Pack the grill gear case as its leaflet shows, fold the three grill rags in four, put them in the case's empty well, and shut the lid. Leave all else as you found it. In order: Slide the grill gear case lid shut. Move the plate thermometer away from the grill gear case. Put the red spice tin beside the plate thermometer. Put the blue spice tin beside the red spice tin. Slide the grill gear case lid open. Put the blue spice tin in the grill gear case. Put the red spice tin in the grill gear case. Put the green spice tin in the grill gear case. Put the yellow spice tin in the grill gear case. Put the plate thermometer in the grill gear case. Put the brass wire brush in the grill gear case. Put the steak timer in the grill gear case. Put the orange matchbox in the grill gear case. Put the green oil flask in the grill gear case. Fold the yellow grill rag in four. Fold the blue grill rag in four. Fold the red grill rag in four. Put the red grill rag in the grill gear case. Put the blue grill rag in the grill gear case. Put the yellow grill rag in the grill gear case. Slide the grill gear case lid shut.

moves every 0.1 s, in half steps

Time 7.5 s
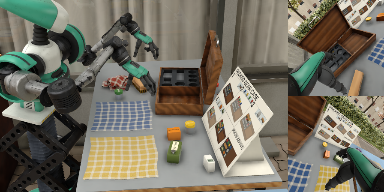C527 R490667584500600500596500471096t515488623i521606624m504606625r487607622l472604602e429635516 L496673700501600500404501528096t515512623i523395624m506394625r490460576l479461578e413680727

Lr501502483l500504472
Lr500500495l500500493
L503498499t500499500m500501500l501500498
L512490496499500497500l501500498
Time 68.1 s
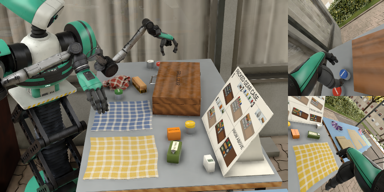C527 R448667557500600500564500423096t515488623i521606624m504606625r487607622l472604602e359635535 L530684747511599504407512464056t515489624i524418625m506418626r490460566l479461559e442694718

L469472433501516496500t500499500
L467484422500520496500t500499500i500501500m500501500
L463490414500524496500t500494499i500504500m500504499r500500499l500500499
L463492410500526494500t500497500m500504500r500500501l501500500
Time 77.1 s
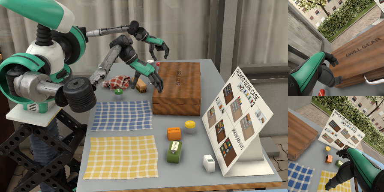C527 R497667589500600500598500479096t515488623i521606624m504606625r487607622l472604602e441635517 L517679712521598501402521495041t515481624i524426625m506425625r490460567l479461560e403654736

Le495460507
Le498460506
Le496466505
L500498500
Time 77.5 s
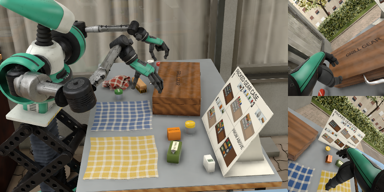C527 R497667589500600500598500479096t515488623i521606624m504606625r487607622l472604602e441635516 L517680712521598501402521495041t515481624i524426625m506425625r490460567l479461560e402646737

hold
hold
hold
L489500490501504498500t500499500
L479502477500508494500t500499500e475518497
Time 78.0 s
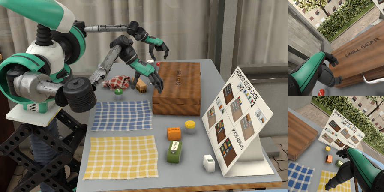C527 R498667589499600500598501479096t515488623i521606624m504606625r487607622l472604602e441635517 L515680711522598501402522497040t515481624i524426625m506425625r490460567l479461560e401646737

L465504462500510489500t500495500i500502500m500502500r500500499l500500499e459532496
L455506449499512487500t500498500e450548490
L447510440499516485500t500497500e442562483
L446514438499518485500t500492499i500504500m500505499r500500498l501500498e442564477
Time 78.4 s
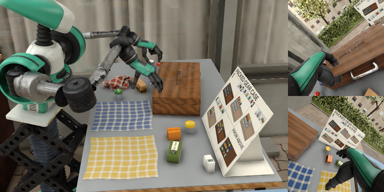C527 R497667589500600500598500479096t515488623i521606624m504606625r487607622l472604602e441635517 L506681700532595498405532506035t515477624i523427625m506427625r490460566l478461559e392655735

L453522438499516487500t500499500i500501500m500501500r500500501l501500500e448566472
L461532443497512490500t500495499i500503499m500503499r500500499e461554473
L477540451498508495500t500502500i500502500m500501500r500500501
L489546462t500498500
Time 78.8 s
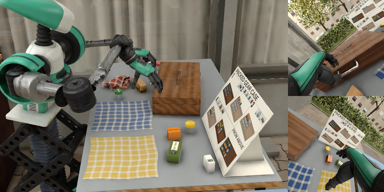C527 R497667589500600500598500479096t515488623i521606624m504606625r487607622l472604602e441635517 L500688689537593495408537512028t515474624i523431625m506431625r490460565l479461559e383665730

L495540473t500502501i500500501
L496528482500500500500t500498500i500501500
L499514491t501492498i500504499m500504499r500499498l500500499
Lt500501500i500501500m500501501r500500501l500500501
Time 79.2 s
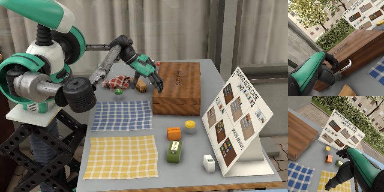C527 R497667589500600500598500479096t515488623i521606624m504606625r487607622l472604602e441635517 L499693686537593495408537513022t516470623i523433625m506433624r490460565l479461559e383667730

L500500500r500500501
Lr500500501l500500501
Lt500501500m500501500
L502504501i500501500
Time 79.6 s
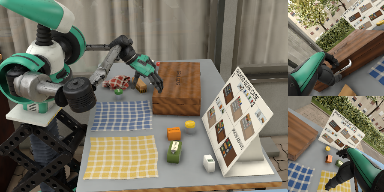C527 R497667589500600500598500479096t515488623i521606624m504606625r487607622l472604602e441635517 L499693686537593495408537513027t515474624i524432625m506432626r490460566l479461560e384667730

L504508500
L504510500
L504510500t500499501i500501500m500501500
L504510500t500497499i500502499m500502499l500500499
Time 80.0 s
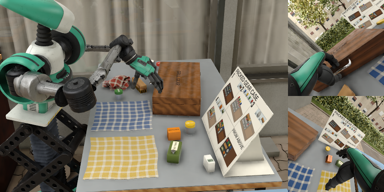C527 R497667589500600500598500479096t515488623i521606624m504606625r487607622l472604602e441635517 L501695686537593495408537513025t515473624i523433625m506433625r490460566l479461560e384667730

L504510500t500499500i500501500m500501500l501500500
L504510500l501500500
L504512500
L505510498t500498500i500501500m500502500
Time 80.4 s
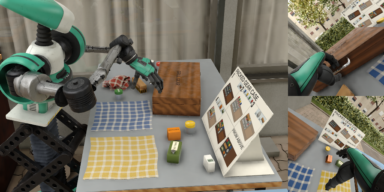C527 R497667589500600500598500479096t515488623i521606624m504606625r487607622l472604602e441635516 L502698686537593495408537513023t515472624i524434625m506434625r490460566l479461560e385667730

L507510498t500500501m500501500
L504510500t500498500i500502500m500502500
L504510500t500501500i500501500
L504512500t500499500
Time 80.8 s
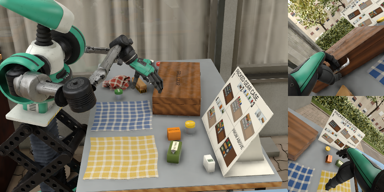C527 R497667589500600500598500479096t515488623i521606624m504606625r487607622l472604602e441635517 L503699685538593495408538513020t515471624i523436625m506437625r490460566l479461560e386668730

L506516500m500499500
L502500501500500500500
Lm501495501
Lm501494502
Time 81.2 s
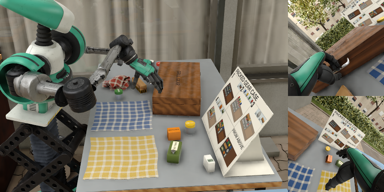C527 R497667589500600500598500479096t515488623i521606624m504606625r487607622l472604602e441635517 L503699685538592495408538513018t515471625i523436625m506439624r490460566l479461560e386668730

hold
Lm501493502
hold
L501500498t500498500i500502500m500497502
L500500500499500502500t500494500i500505500m500503501
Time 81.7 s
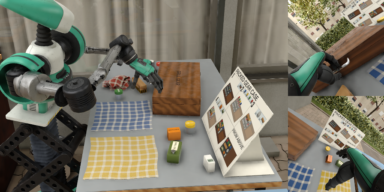C527 R497667589500600500598500479096t515488623i521606624m504606625r487607622l472604602e441635517 L502699685538592495408538512018t515470625i524437625m506438625r490460566l479461560e386668730

hold
Lt500495500i500505500m500506500
Lt500495500i500505500m500506500
Lt500495500i500501500m500501500
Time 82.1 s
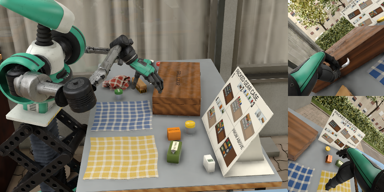C527 R497667589500600500598500479096t515488623i521606624m504606625r487607622l472604602e441635516 L503699685537593495408538512008t515464625i524441626m507442627r490460566l479461560e386668730

Lt500497500
Lt500494497i499504498m499505497
Lt501489495i499509497m499510496r500500497l500500498
Lt501484493i498511496m499512494
Lm499511495r500500497l500500497
Lr500500497l501500497
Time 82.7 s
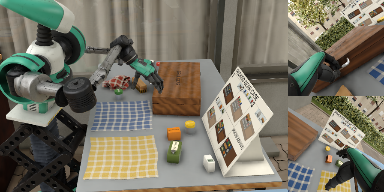C527 R498667589499600500598501479096t515488623i521606624m504606625r487607622l472604602e441635516 L503700685537593495408537512005t515462624i524442625m506442626r490460563l479461557e386668730

Lr500500497
Lr500500497l500500498
Lr500500497l500500498
Lt501487495i499508497m500509496l500500498
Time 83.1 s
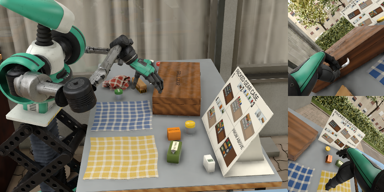C527 R498667589500600500598501479096t515488623i521606624m504606625r487607622l472604602e441635516 L503700685537593495408537512005t515462624i523442625m506442626r491460560l479461554e386668730

L498500499501500498500t501490497i499507498m500507497r500499497l500499498
Lt501492498i499506499m500506498l500499498
L498500499499500497500t500494498i499505499
L500502500499500497500i499505499m500505498r499499499l500499499
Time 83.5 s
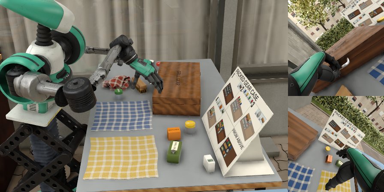C527 R497667589500600500598500479096t515488623i521606624m504606625r487607622l472604602e441635517 L503699685538592495409539512006t515463624i524442626m506442626r491459557l479460552e386669729

L500502500499500497500t500495499r499498499
Lt500495499i500504498r499499500l500499500
L499502502501500498500t501496499m500504498r500499501l500500501
Lr500500502
